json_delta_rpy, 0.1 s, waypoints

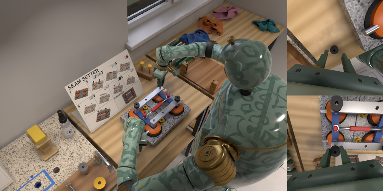R 445 -215 175, 0 0 -100, 0 100 0, 29. L 396 155 61, -1 -1 -100, -86 -50 1, 43. Base. Camera 114 613 1123, 30 -57 -77, -87 -49 2

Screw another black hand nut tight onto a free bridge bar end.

{"right": {"position": {"x": -0.6, "y": -0.1, "z": -10.4}, "rotation": {"roll": 0.1, "pitch": -0.1, "yaw": -0.3}, "grip": 0.22}, "left": {"position": {"x": 0.4, "y": -0.5, "z": 0.9}}, "base": {"forward": 0.1, "left": 0.2, "turn_left": -0.1}}
